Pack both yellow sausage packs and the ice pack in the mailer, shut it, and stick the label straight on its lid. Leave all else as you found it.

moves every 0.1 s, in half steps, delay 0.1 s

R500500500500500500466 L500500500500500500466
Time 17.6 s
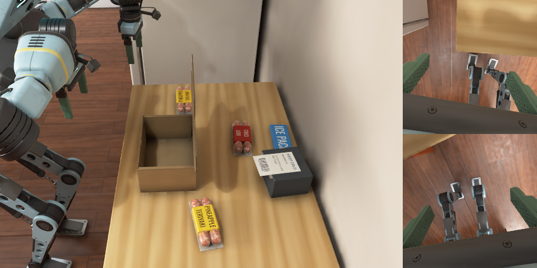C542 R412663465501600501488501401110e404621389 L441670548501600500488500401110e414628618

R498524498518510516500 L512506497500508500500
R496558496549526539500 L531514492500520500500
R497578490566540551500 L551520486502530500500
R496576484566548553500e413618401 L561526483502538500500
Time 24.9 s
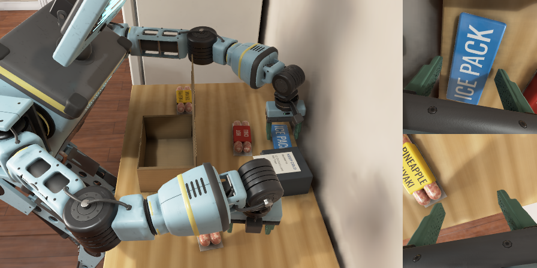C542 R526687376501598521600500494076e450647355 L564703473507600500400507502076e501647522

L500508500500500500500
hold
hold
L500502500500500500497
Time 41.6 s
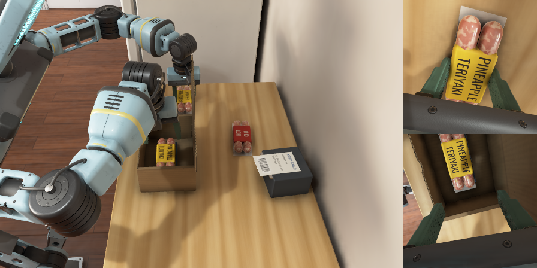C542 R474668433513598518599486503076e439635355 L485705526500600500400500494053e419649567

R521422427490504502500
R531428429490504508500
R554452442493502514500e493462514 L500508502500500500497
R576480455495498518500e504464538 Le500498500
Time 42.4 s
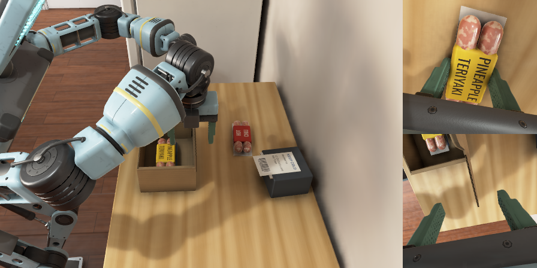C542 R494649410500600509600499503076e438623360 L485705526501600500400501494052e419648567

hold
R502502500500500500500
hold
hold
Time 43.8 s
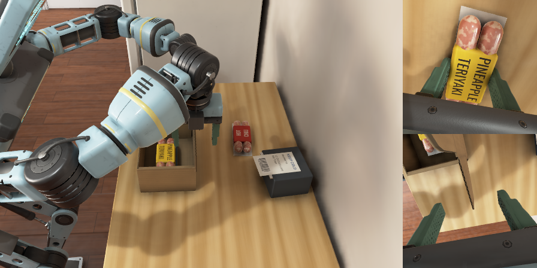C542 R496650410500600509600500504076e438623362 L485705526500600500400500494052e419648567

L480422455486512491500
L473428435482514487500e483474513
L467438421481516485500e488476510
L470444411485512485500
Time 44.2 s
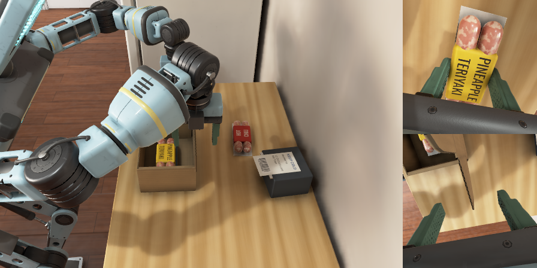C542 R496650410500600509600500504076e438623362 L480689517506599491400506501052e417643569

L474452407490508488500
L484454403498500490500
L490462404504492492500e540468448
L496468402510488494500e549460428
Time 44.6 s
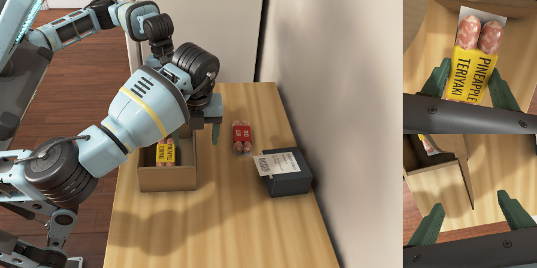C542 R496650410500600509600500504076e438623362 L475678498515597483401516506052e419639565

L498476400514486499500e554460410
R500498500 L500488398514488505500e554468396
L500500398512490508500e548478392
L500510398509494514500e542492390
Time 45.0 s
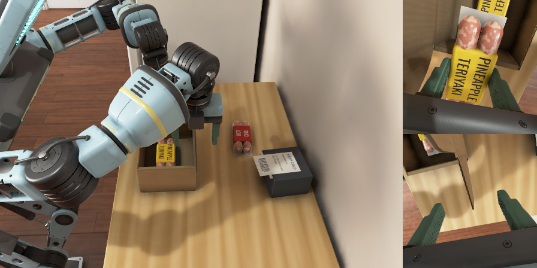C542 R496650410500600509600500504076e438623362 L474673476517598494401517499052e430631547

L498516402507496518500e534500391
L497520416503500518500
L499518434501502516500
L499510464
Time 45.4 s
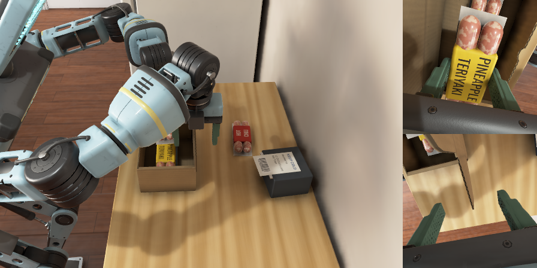C542 R496650410500600509600500504076e438623362 L474676455504600500400504496052e438630524

hold
L500498500
hold
L500502500
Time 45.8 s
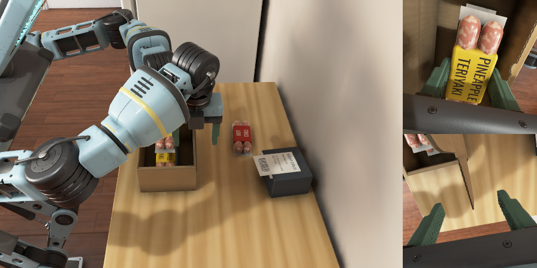C542 R496650410500600509600500504076e438623362 L474678451500600500400500497052e439632519

L500522500
L500546500
L500562502
L500564502e504526506
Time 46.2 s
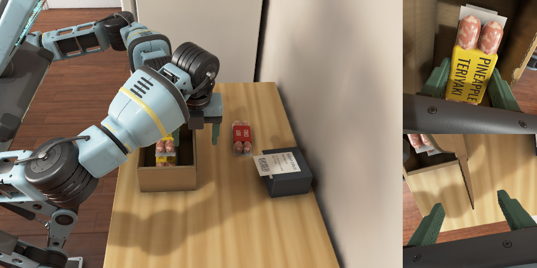C542 R496650410500600509600500504076e438623362 L474681450501600500400501497052e439634519

L500552500
L500534500
L500518500
hold
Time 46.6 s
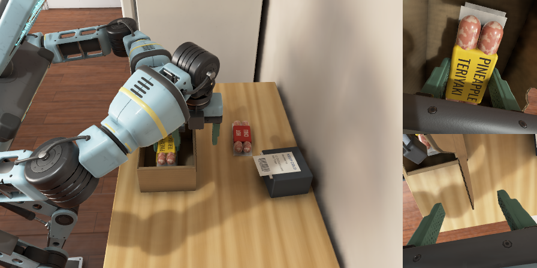C542 R496650410500600509600500504076e438623362 L474694451500600500400500497052e440640520

hold
L500502500500500500524
hold
hold
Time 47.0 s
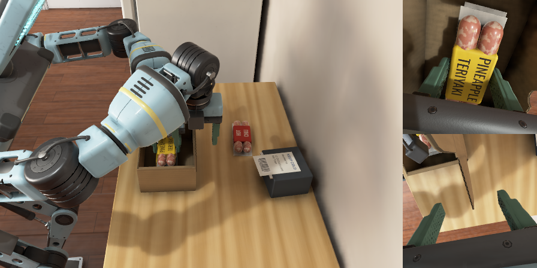C542 R496650410500600509600500504076e438623362 L474695451500600500400500497063e440640520

hold
L500494500
L500470500
L500444502
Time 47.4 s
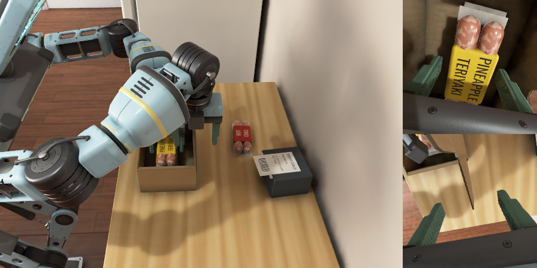C542 R496650410500600509600500504076e438623362 L474694451500600500400500497076e440640520

L498426512500500496500
L495422530502498490500e487452528
L492428556503496482500e478450559
L491436576501496478500e471458581
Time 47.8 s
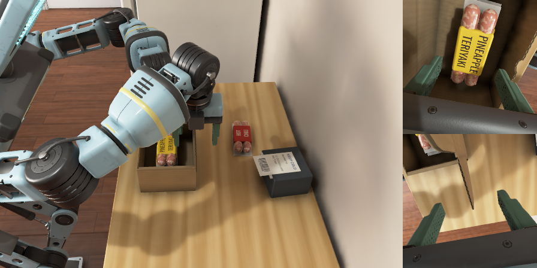C542 R496650410500600509600500504076e438623362 L473678455506600501400506496076e439632523

L497434582499496478500
L503430578499496484500
L507424570498496492500
L511418565496496498500
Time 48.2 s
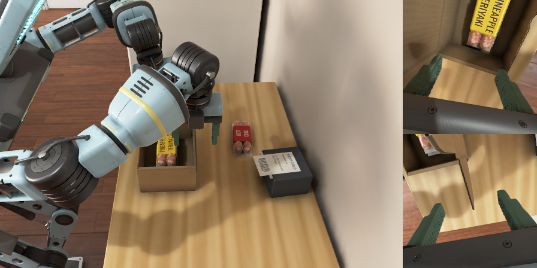C542 R496650410500600509600500504076e438623362 L472666470520598500402520493076e432625540

L524422561494496504500e477474527
L538432562494498510500e483478513
L558460556493504516500
L572490549493508522500
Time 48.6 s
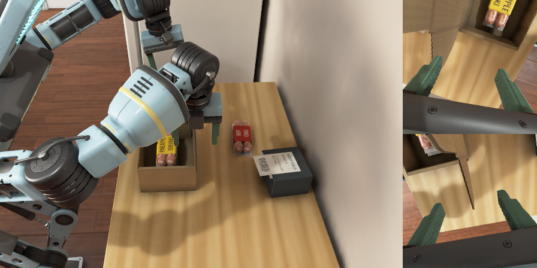C542 R496650410500600509600500504076e438623362 L479648486516599496402516490076e427619546

L571510535493508522500
L557518522495508518500
L532514511500506510500
L510508502
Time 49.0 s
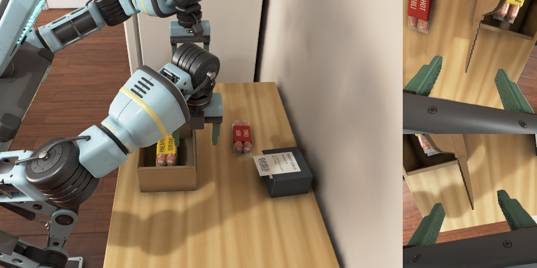C542 R496650410500600509600500504076e438623362 L492649493500600491400500496076e432622538

hold
hold
hold
hold
L502500500
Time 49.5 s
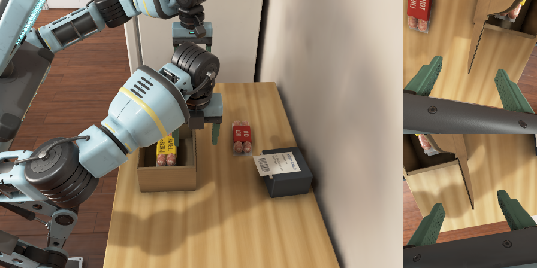C542 R496650410500600509600500504076e438623362 L493650493500600492400500497076e432622536

hold
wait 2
R500518502500500500462 L500516498500500500462
R500536502 L500532496
R502548502 L500544494
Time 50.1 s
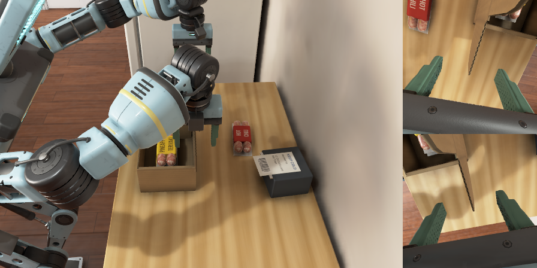C542 R496652410500600509600500504065e439624362 L493652492501600492400500497068e432623536

R502548502 L500546494e502518512
R500546504 L500542496e500514512
R500536502 L498534496
R500522502 L500520498
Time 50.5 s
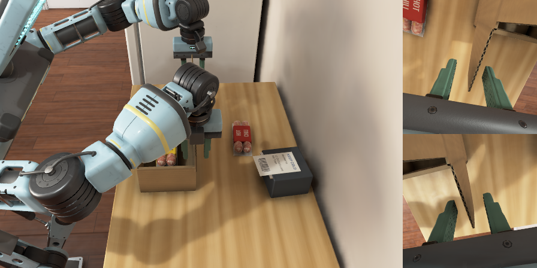C542 R496662411500600509600500504038e439629359 L493661491501600492400500496038e433627539

hold
R500500500 L500500500
hold
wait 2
R500500500500500500462 L500500500500500500462
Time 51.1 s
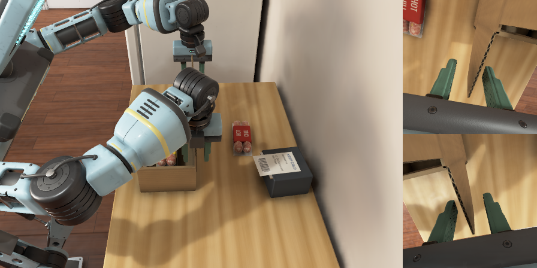C542 R496664411500600509600500504038e439631358 L493663491500600492400500497038e433628539

hold
hold
hold
hold
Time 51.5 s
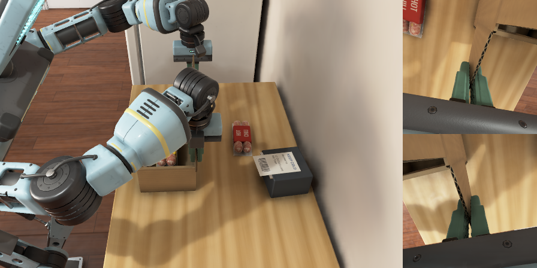C542 R496664411500600509600500504003e439631358 L493663491500600492400500497003e433628539

hold
R496500502500508500500 L498500500500492500500
R490500502500520500500 L490500500500480500500
R484500503500532500500 L484500497500468500500
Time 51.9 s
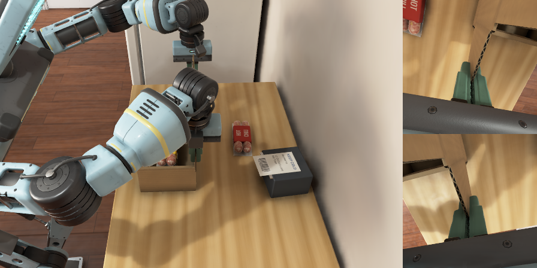C542 R496664411500600509600500499002e439631358 L492663491501600492400500493002e433628540

R480500503500542500500 L480500495500458500500
R478500505500546500500e491490482 L480500493500454500500
R478500507500546500500 L480500491500452500500
R478500509500546502500 L480500489500452500500e492488510
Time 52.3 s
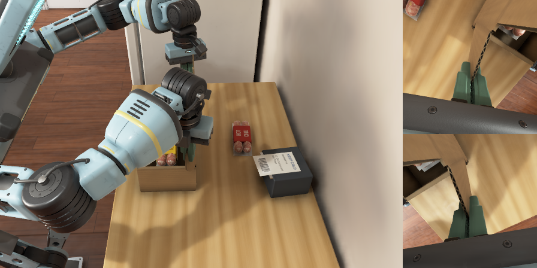C542 R491664412503600508595500469002e438630354 L488663490503600492407500463002e431628543

R480500511500546502500 L480500487500452500500
R479500513500546502500 L483500485500452500500
R481500515500546502500 L485500485500454500500
R483500517500546502500 L485500483500454500500
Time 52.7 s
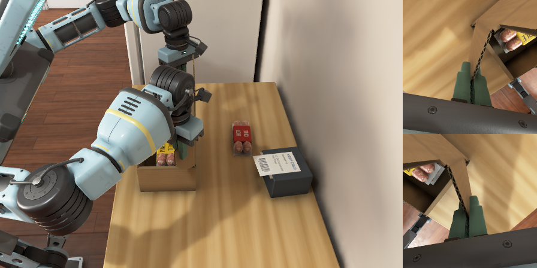C542 R487664414506600507579500438002e437629352 L484663487506600494426500433002e430626545

R483500519500546502500e498484506 L487500481500452500500
R485500519500546502500e498482508 L489500482500452500500
R487500522500546502500e502490512 L489500480500454498500
R487500522500546500500 L491500480500454498500
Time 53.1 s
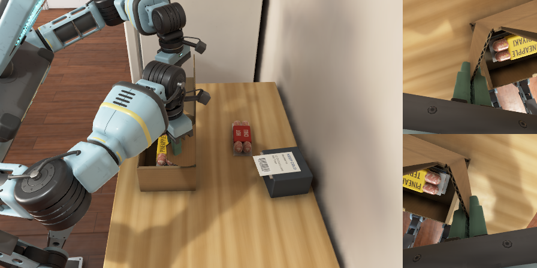C542 R484664417508600505556500417002e436627353 L481663484507600495449500414002e430625544

R489502522500546498500 L491502478500454496500e498484490
R489504522502546496500 L491502478500454492500e498482490
R487506522502544492500 L491504478498454488500e498486494
R487508522504544488500 L489508480499456484500e496490500
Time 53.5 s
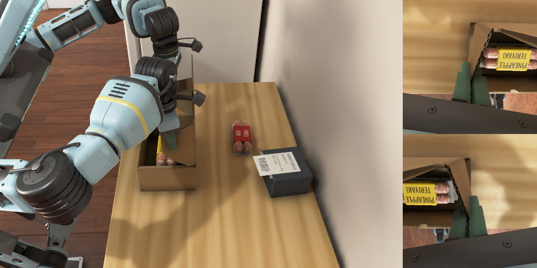C542 R481664422512599502521499402002e437625355 L478663479511599499486500401002e430622542

R485512521505542482500 L489510480497458480500e494488502
R481516517507536476500 L485516483497464472500
R477522513507526468500 L482522487497474464500
R478528507508516462500 L480526493500484458500
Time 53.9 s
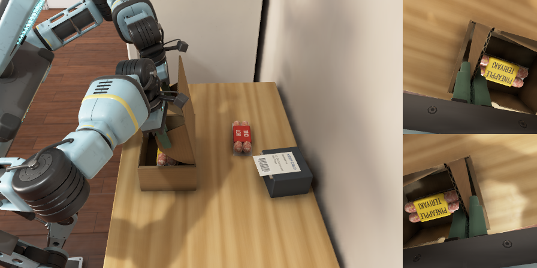C542 R478667426530596500492502400002e436623355 L475666474529596501514497401002e428620543

R478534503506508458500 L480532497502490456500
R480532499504504462500 L482530499502494460500
R482528499503502468500e496502490 L484528499503496466500
R488520500503500478500 L490518500503498476500
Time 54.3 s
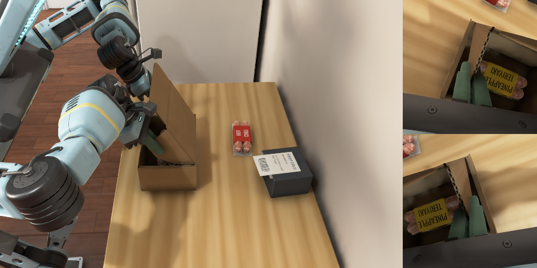C542 R473673427557582500488508401002e434624351 L471672473557582502518491402002e426620547

R492510500
L502502502
R498502500502500502500
hold
L502500502502498500534
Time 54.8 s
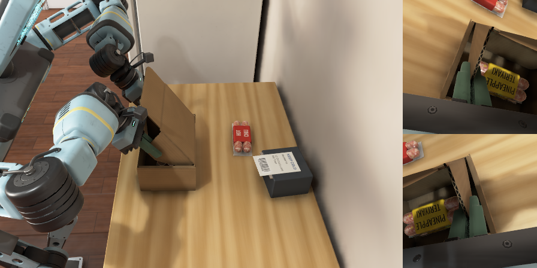C542 R472675427563577500489509401002e434624351 L470674473563578502517489402002e427621548

hold
hold
L500500498
hold
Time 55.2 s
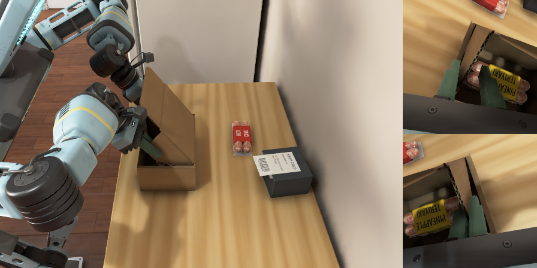C542 R472675427564577500489509401002e434624351 L470674474563578503517490402035e427621547

hold
L488486502504504502500e492482500
L470460503510514504500
L458440508506522504500e471478531
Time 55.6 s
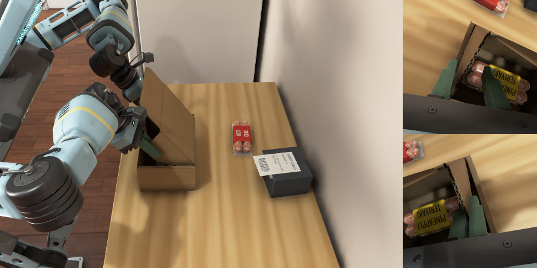C542 R472675427563577500489509401002e434624351 L469673474562578504516491402036e426619547

L455434518498528506500e466508559
L467440529484530507500
L481454535472530507500
L491464536464526507500
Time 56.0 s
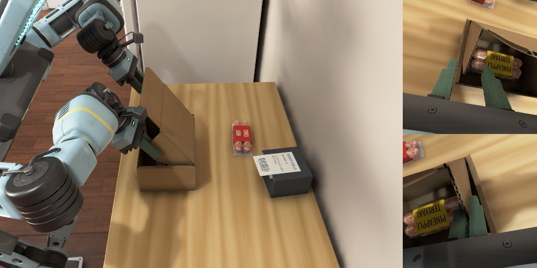C542 R472675427563577500489509401002e434624351 L461660477559580490497490401036e418619559

L497466534460522510500
L503468526459514516500
L507474516463502525500
L512480506467496533500
